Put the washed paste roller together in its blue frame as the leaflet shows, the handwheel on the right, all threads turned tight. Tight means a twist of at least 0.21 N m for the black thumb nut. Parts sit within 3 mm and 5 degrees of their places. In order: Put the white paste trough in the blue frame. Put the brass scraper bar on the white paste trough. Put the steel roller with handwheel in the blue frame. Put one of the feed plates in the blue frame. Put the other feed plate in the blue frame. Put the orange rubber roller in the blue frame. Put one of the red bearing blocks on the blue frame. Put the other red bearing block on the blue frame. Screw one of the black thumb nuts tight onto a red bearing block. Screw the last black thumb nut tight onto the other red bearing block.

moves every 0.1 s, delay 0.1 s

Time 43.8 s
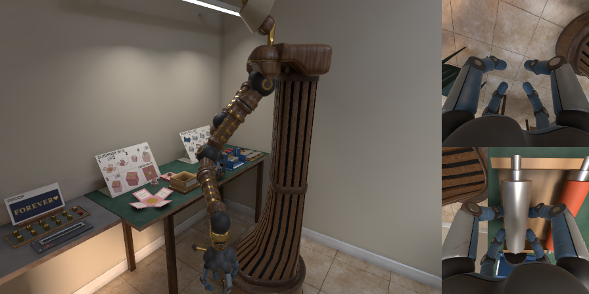C517 R489694710500600500466500594064t500458678i542504677m504542677r460496676e501576619 L498707453500600500455500589059t500540679i539500679m500461679r461500679e483603551

R500496501
Ri473485488m490474488r523511490
hold
hold
R501490501i473483488m489474488r523512490
R501481501
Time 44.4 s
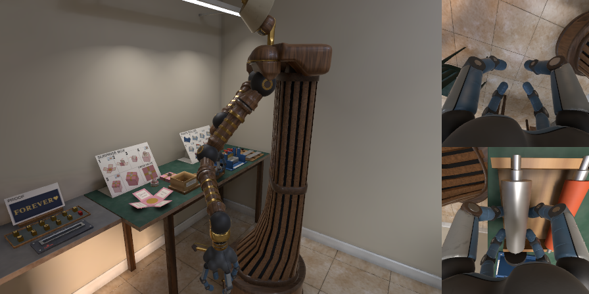C517 R488693710500600500466500594064t500458678i542504677m504542677r460497677e501575619 L498707453500600500455500589059t500540679i539500679m500461679r461500679e483603551

R501470500i473482487m488474488r523513489
R501462500
R501453501i473481487m487474488r523514489
R502450502
R503450506t501521491i473480487r523515489
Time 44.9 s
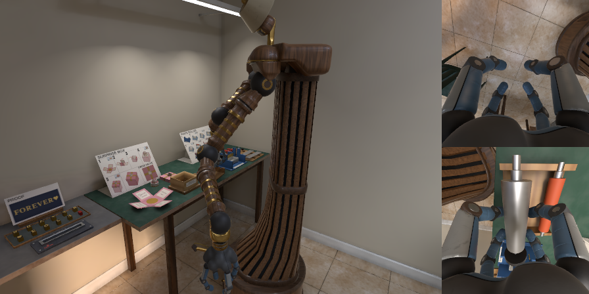C517 R488674710500600500466500594064t500458678i542504677m504542677r460497677e499567614 L498707453500600500455500589059t500540679i539500679m500461679r461500679e483603551

R506454512500501500500
R512465523502502504500
R517477534504503507500t501521491m485474488r523516489
R521489541505504508500
R523496545505504508500
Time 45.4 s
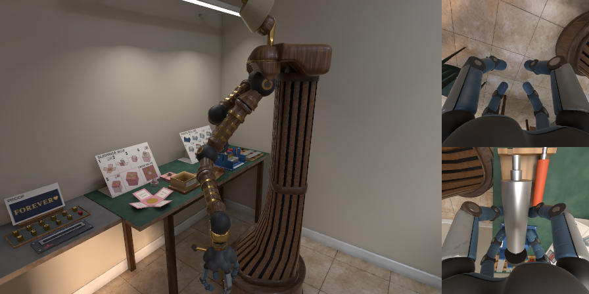C517 R493655721493600504470494595064t500458678i542504677m504542677r460497677e495563616 L498707453500600500455500589059t500540679i539500679m500461679r461500679e483603551

R523499546505503508500t501521491m484474488r523517489
R523499545505503508500
R523498544506503509500
R523498544506503509500t501521491m483473488r523519489
R523499545506504508500
